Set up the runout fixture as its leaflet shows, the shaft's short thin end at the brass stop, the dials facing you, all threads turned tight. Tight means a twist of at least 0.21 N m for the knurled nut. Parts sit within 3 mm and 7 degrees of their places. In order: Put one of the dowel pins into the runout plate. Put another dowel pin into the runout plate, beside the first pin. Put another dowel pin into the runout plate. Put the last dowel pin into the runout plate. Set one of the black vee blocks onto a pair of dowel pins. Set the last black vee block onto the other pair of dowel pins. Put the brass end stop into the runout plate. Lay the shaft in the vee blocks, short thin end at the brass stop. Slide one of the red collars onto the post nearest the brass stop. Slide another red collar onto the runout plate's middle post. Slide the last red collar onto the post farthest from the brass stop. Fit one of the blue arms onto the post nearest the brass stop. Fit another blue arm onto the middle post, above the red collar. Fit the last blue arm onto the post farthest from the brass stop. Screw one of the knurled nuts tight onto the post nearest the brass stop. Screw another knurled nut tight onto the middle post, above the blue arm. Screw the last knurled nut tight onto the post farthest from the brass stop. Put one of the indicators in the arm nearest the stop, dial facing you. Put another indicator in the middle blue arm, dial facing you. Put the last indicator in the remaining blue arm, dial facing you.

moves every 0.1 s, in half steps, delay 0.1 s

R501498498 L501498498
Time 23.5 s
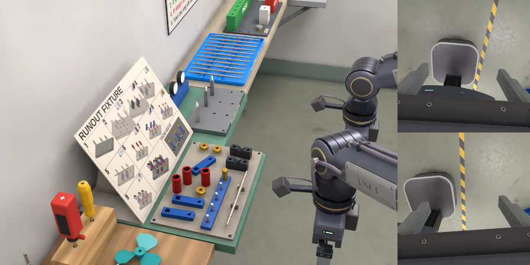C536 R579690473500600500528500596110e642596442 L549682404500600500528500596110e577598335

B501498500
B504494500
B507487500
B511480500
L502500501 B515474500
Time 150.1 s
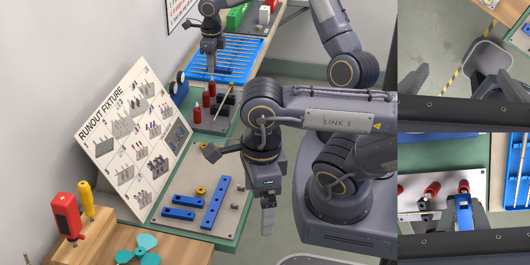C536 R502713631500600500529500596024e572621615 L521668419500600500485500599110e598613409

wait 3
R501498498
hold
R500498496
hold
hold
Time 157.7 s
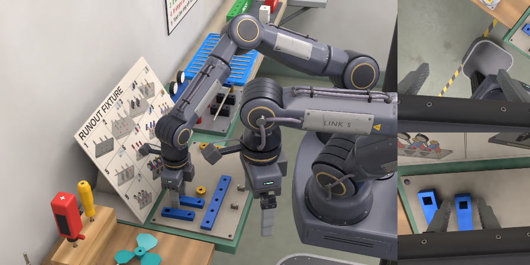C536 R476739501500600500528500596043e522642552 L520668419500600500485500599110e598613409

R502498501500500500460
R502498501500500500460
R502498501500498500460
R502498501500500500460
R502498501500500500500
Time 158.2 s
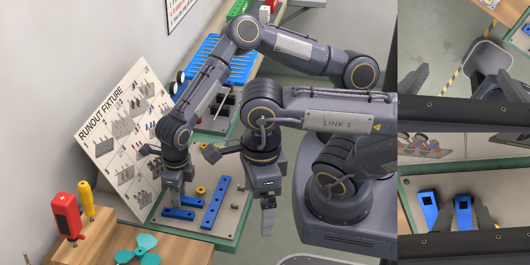C536 R477739500500600500528500596026e522642552 L520668419500600500485500599110e598613409

hold
hold
hold
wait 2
R503486503
R502470505
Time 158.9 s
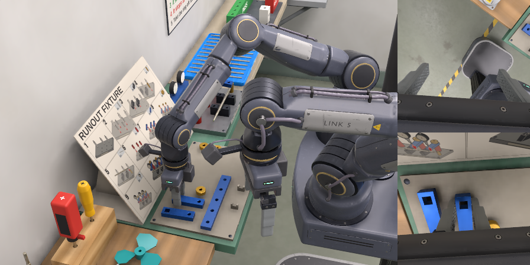C536 R476739500500600500528500596023e522642552 L520668419500600500485500599110e598613409

R504448519
R507432537
R514440563e521458557
R517462584
R518474602
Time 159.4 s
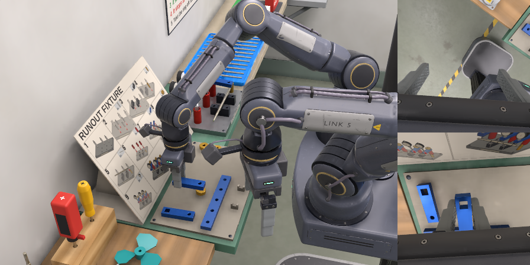C536 R478727508500600500528500596023e526634559 L521668419500600500485500599110e598613409

R518480608501502498500
R520482609
R521482607e540476574
R521482607e543480572
R520482609
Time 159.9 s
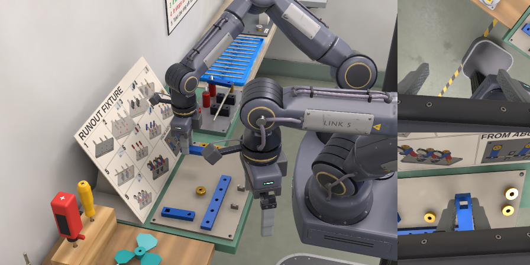C536 R483721536500600500529500596023e536625580 L520668419500600500485500599110e598613409

R520482609
R519482610500502500500
R520482609
R519482610
R519482610e548494547
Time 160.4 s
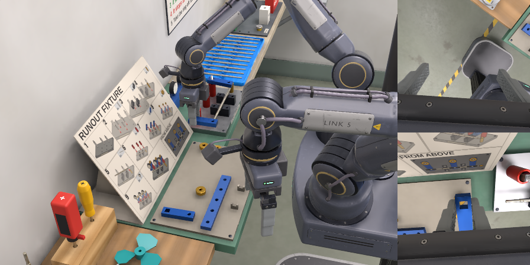C536 R488717565500600500529500596023e550620595 L520668419500600500485500599110e598613409

R521482607e545496543
R520482609e544496536
R520482609500502500500e542496531
R518482603e537500527
R519484595e531502525
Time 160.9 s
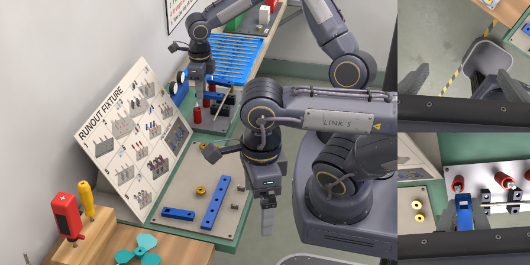C536 R494713595500600499530500595023e562618606 L520668419500600500485500599110e598613409

R515492577
R512500558
R507512533
R505520515
R503516503
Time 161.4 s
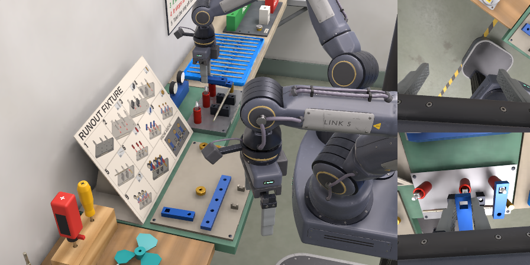C536 R497712613501600499530500595023e567620611 L521668419500600500485500599110e598613409

hold
hold
hold
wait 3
R501498498
hold
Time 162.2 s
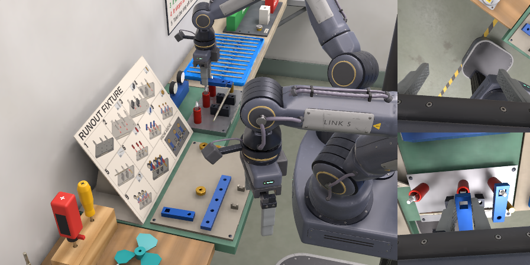C536 R497714614501600500530500595023e567620611 L521668419500600500485500599110e598613409

hold
hold
R504506500
R504516500
R504526500502502501500
R503530499
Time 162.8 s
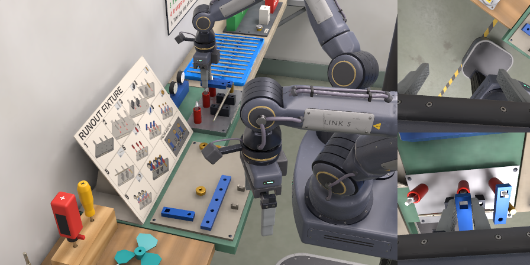C536 R497717614500600500530500595023e566621611 L521668419500600500485500599110e598613409

R503528499
R502522501
R502518501
R503514499
R503508499
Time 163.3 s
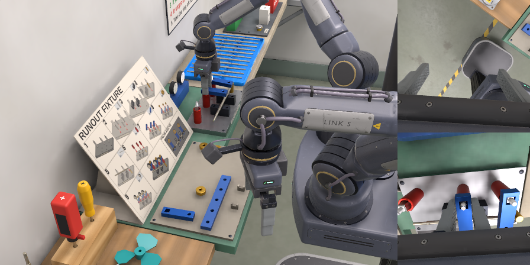C536 R497724614500600500531499595023e564623612 L520668419500600500485500599110e598613409

hold
hold
R502500501
R502498501500500500510
hold
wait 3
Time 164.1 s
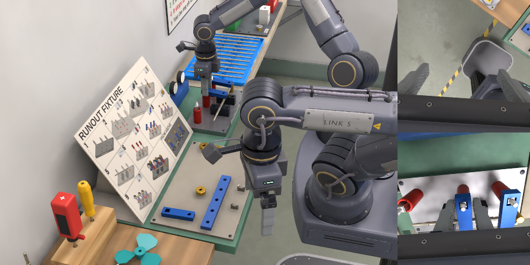C536 R497724614500600500531500595033e564624613 L521668419500600500485500599110e598613409

hold
R503496499
R503486499
R501472498
R498450493
R498432482
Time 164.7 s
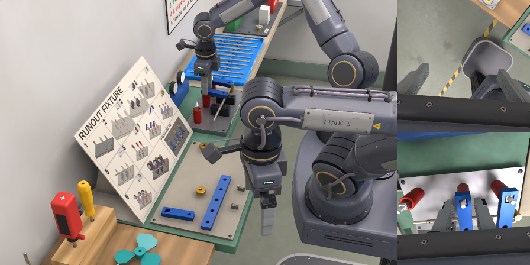C536 R497721614500600501531499595033e565622612 L520668419500600500485500599110e598613409

R496436462
R490452438498498499509e499484480
R484478419e486492482
R484500410e472498478
R482512403e463502475
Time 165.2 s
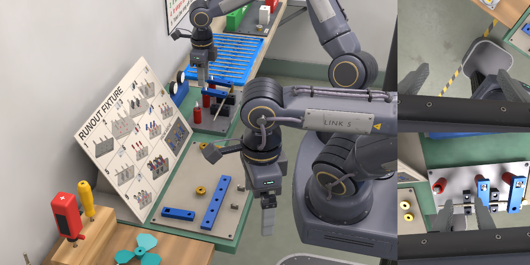C536 R495708601500600500530500595033e565617607 L521668419500600500485500599110e598613409

R482516398500498500500e458506471
R482516398e456508470
R481518394
R482518398
R480518396
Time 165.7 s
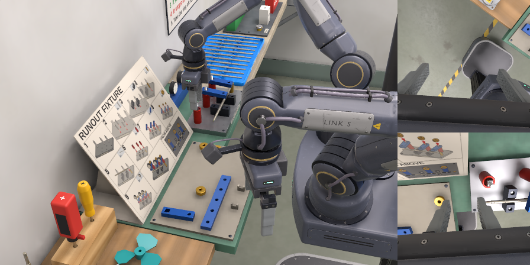C536 R489712574501600500529500596042e554618599 L520668419500600500485500599110e598613409

R480516396499498502500
R482516397
R483516401e451524449
R482516398500498500500
R481516400
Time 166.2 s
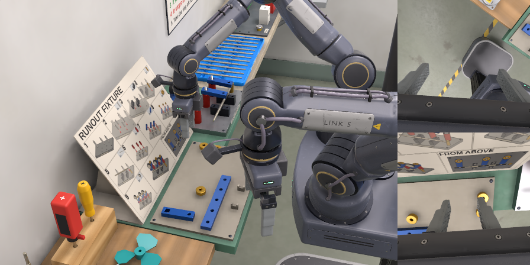C536 R482717546500600500528500596042e540623585 L521668419500600500485500599110e598613409

R480516398
R480518396
R482518397499498502500
R482516397e468540428
R481514400
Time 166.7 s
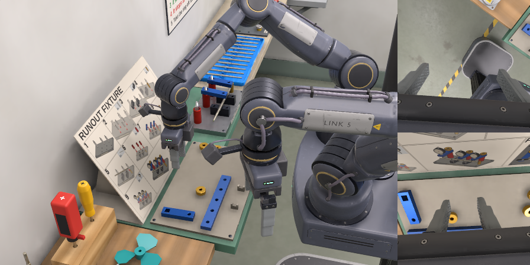C536 R476722518501600501527499596042e528631566 L520668419500600500485500599110e598613409

R481516405
R484516410
R488518427500498500500
R491520447
R495524470
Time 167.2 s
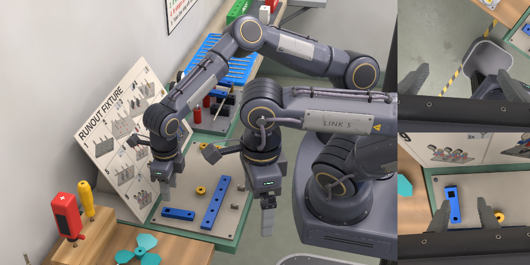C536 R471727493501600501526499596042e523642545 L520668419500600500485500599110e598614409

R500524489
R501514498
hold
R502498501
hold
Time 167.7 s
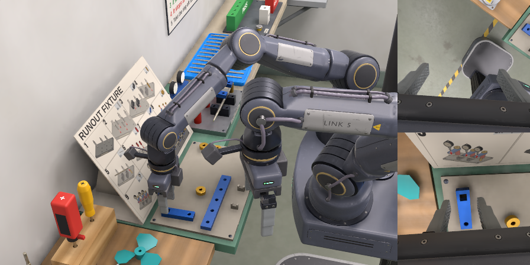C536 R470732489501600501526499597042e522647541 L520668419500600500485500599110e598613409

hold
hold
hold
R503498503
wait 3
R502508501497500501500
R503516499497498501500
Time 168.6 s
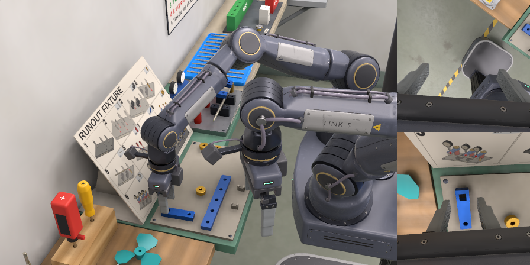C536 R470732489500600501526499597042e522647541 L520668419500600500485500599110e598613409

R504524500
R502528501
R502524501
R502516501
R502508501
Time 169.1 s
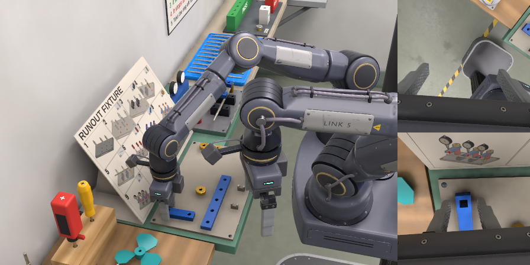C536 R470739489500600500525500597042e521650541 L520668419500600500485500599110e598613409

R501502503
hold
R502498501500500500460
R502498501500500500460
R502498501500500500460
hold
R504498501499500502462
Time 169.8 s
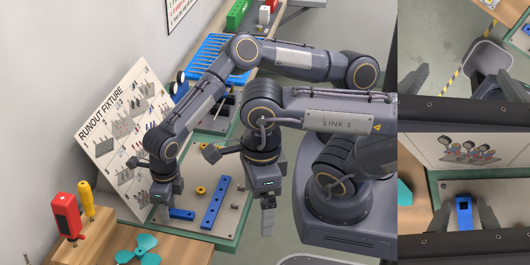C536 R470740489500600500525500597038e520650541 L520668419500600500485500599110e598613409

hold
hold
hold
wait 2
R501486503
R503472510
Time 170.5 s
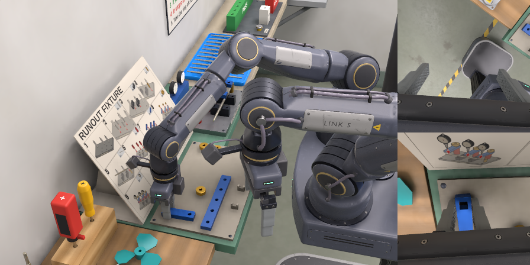C536 R470739489500600499525501597024e520650541 L520668419500600500485500599110e598613409

R507462526e503474531
R510460547
R515464572500502500500
R518472591
R520476602501502498500
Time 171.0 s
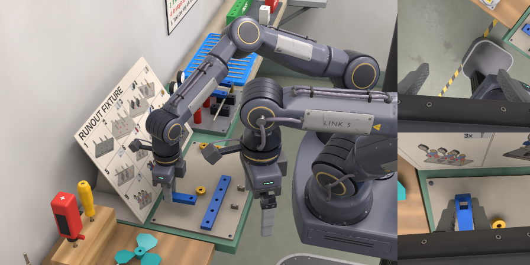C536 R471732496499600499525501597024e522641551 L520668419500600500485500599110e598613409

R521474605
R521474605
R521474605500502500500e531468581
R521474607
R520474609
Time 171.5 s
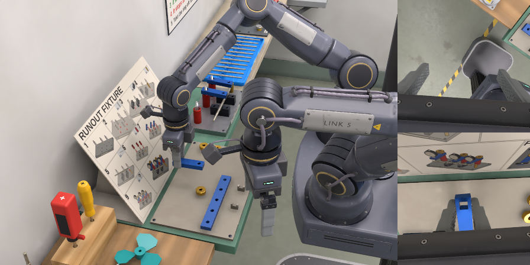C536 R477725526499600500527501596024e530630572 L520668419500600500485500599110e598613409

R522476609501502498500
R523476607
R521474605500502500500
R521474607500502500500e550484558
R521474605e550488554
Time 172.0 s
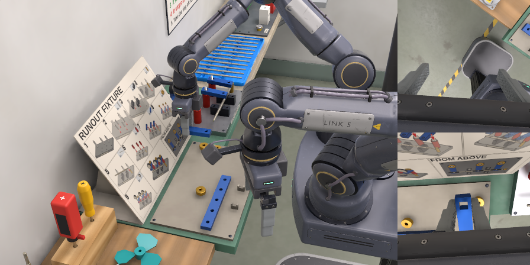C536 R483718555499600499529501596024e543622590 L520668419500600500485500599110e598613409

R521476605e548488547
R520476602500502500500e547488540
R518478593e541492533
R515486577
R511496556500502500500
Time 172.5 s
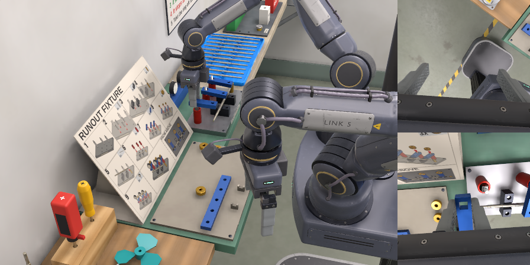C536 R488712582500600499530501596024e556619602 L521668419500600500485500599110e598613409

R507510531
R505518515
R503514503
hold
R503500499
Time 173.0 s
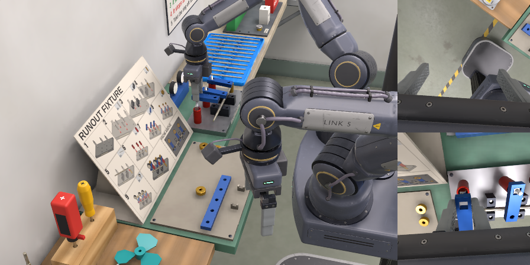C536 R490715591500600499530501595024e558620605 L520668419500600500485500599110e598613409

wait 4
R501498498
hold
hold
hold
R502508501
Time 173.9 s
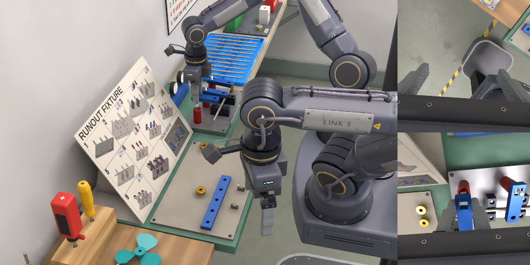C536 R490715590500600499530501595024e558620605 L520668419500600500485500599110e598613409

R502516501503500499500
R502524501
R502526501
R502524501
R503520499
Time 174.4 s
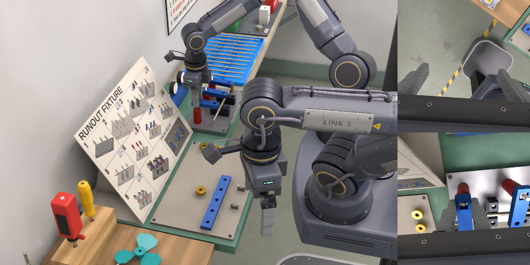C536 R490721590500600500530499595024e556622605 L520668419500600500485500599110e598613409

R503516499
R502514501
R502508501
hold
hold
hold
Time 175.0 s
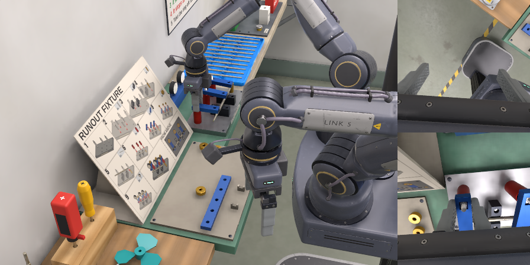C536 R490724590500600500530500595024e554624605 L521668419500600500485500599110e598613409

R502500501500500500510
hold
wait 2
R503496499
R503486499
R503476499
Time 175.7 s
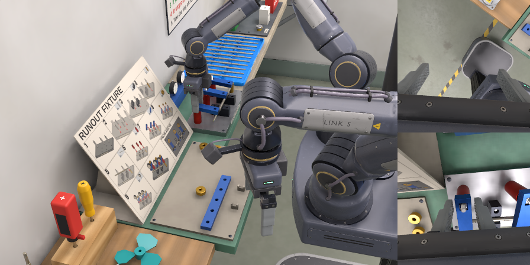C536 R490724590500600500530500595034e554624605 L520668419500600500485500599110e598613409

R503462499
R501452496
R504456484
R506472468500500500512
R508492452
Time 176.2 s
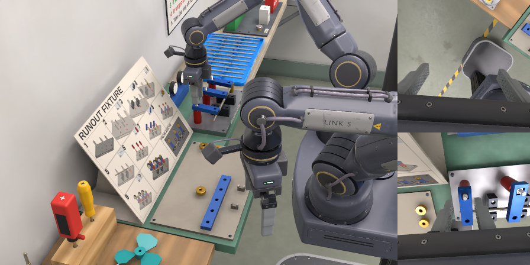C536 R490715589500600500530500595034e558619603 L521668419500600500485500599110e598613409

R511508440e488500487
R514518426
R514524413
R514528413
R514534424
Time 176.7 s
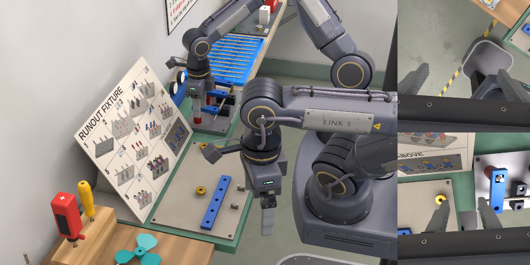C536 R492717571500600500530499595046e554618598 L520668419500600500485500599110e598613409

R511548444
R507556466
R505548482
R504528495
R504514500
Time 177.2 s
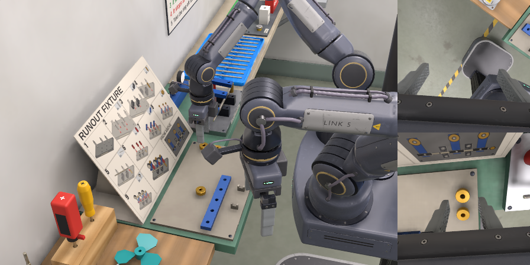C536 R494729557500600501530499595046e545622592 L520668419500600500485500599110e598613409

hold
hold
hold
R499506502
R499516502e491514507
R500526500
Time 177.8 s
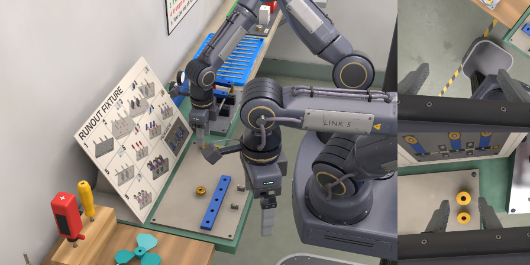C536 R494732557500600500530500595046e543623592 L520668419500600500485500599110e598613409

R503530499
R502524501
R502518501
R502508501
hold
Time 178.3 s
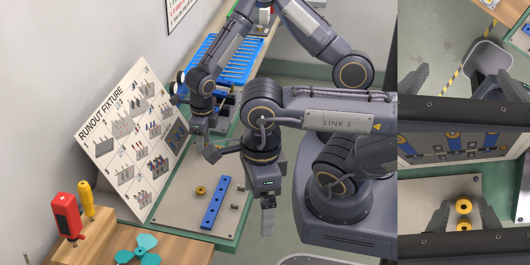C536 R494739557500600500530500595046e540628592 L520668419500600500485500599110e598613409

hold
R502498501499500502460
R502498501497500501460
R502500501500500500460
hold
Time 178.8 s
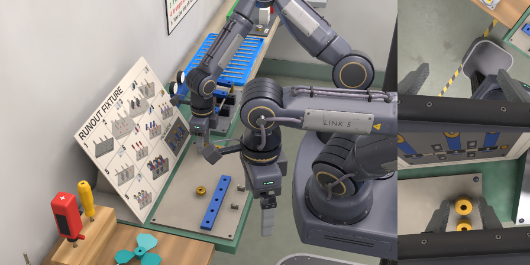C536 R494739557500600499530501595046e540628592 L520668419500600500485500599110e598613409

R502498501500500500460
R502498501
hold
hold
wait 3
R502486501
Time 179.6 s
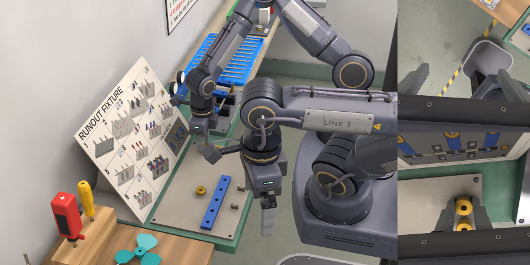C536 R494739557500600500530500595027e540628592 L520668419500600500485500599110e598613409

R502468501500498500500
R503442508500490500500
R505422519500478500500
R507422543500454500500
R507434565500428500500
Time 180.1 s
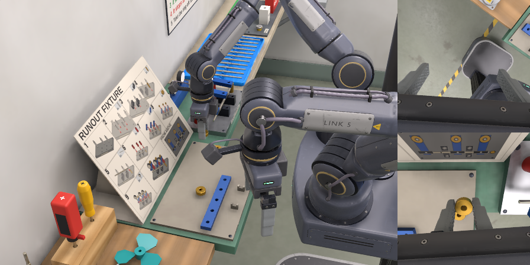C536 R494726560500600500518500598027e546622594 L521668419500600500485500599110e598613409

R509454576500412500500e549500556
R510472579500406500500e543510555
R509478583500404500500e541512550
R509480583500404500500e541512544
R509480583502402501500e540514541
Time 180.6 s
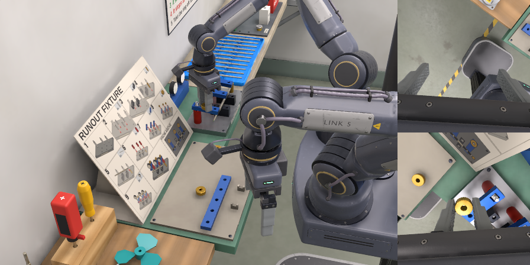C536 R496716581500600499439501580027e559621607 L520668419500600500485500599110e598613409

R510480579502404501500
R509478581500404500500
R509480581500404500500
R509480583500402500500
R510480583502402501500e533522532
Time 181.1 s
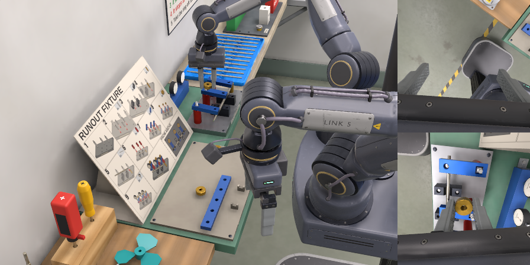C536 R499711603500600499400500503027e570625617 L521668419500600500485500599110e598613409

R509480581502402501500e531524531
R509480576500406500500e524522527
R509482572500414500500e519522522
R508490563500424500500
R507510554500436500500
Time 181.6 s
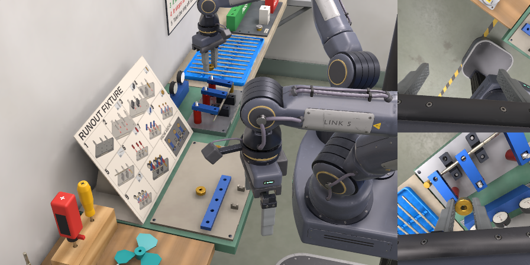C536 R501706624500600500432500427027e577631625 L521668419500600500485500599110e598613409

R506530541500450500500
R504536523501470503500
R503530510
R502516501
R501504498500500500500
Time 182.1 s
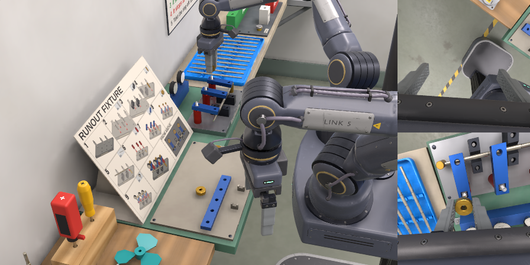C536 R502713631500600500458500409027e579637629 L521668419500600500485500599110e598613409

hold
hold
R503506497
R504512495
R505518498
R503518499
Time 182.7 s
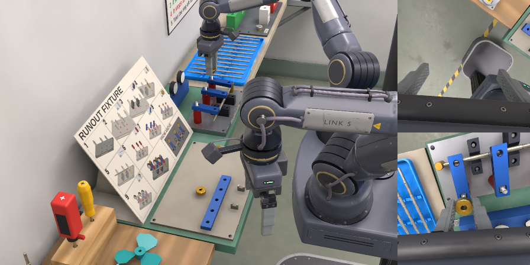C536 R502715631500600500458500409027e578638629 L521668419500600500485500599110e598613409

R503516499
R503512499500508500500
R503506499500548500500e496500499
R501500498501592498500
R501500498501614498500
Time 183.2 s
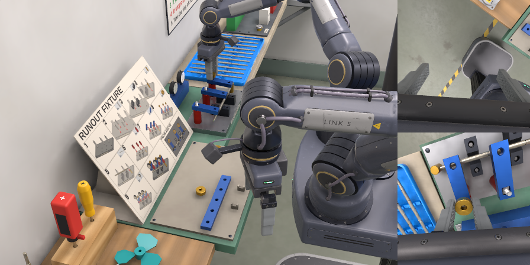C536 R502719631500600500445500416027e578639629 L521668419500600500485500599110e598613409

R501500498500618500500
R503500499500616500500e494482489
R503500499501614498500
R503500499501616498500
R503500499500618500500e491482486
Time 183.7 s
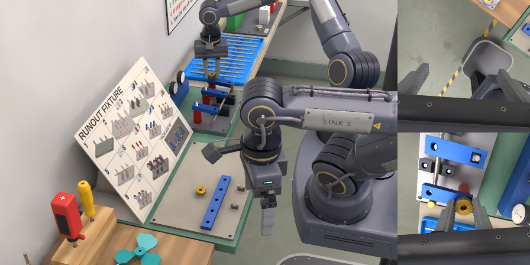C536 R502719631500600500400500508027e575634626 L521668419500600500485500599110e598613409

R503500499500618500500
R503500499501616498500
R503500499501616498500
R503500499500618500500e491486486
R503500499500616500500
